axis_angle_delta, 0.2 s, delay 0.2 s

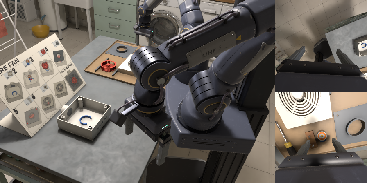R 306 -579 78, 0 0 -100, 89 -45 0, 77. L 251 423 322, 0 0 -100, 70 -71 0, 110. Base. Camera 249 834 805, 4 -79 -61, -100 -8 4

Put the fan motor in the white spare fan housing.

right position: 0.5 0.4 -3.4; rotation: 0.07 -0.24 -0.97 0.7; gripper: 5.9
left position: 0.0 0.0 0.0
base: 0.0 0.0 0.0
